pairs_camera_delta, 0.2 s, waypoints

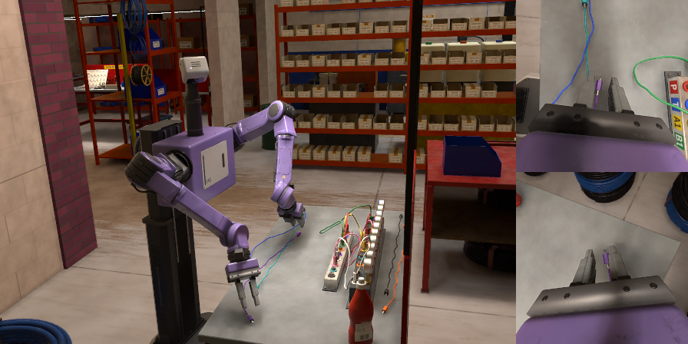R -22 383 1516, 24 91 -34, -95 16 -26, 27. L 161 205 2084, 34 58 74, 88 8 -46, 27. Base. Camera 859, -5 -96 -29

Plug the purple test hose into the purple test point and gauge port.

R: position x=-4 y=+4 z=+2 rotation rx=-1.8 ry=-1.9 rz=+0.7 | L: position x=-1 y=+4 z=+1 rotation rx=+1.6 ry=+1.0 rz=+0.4 | base forward=+0 left=+0 turn_left=+0.0
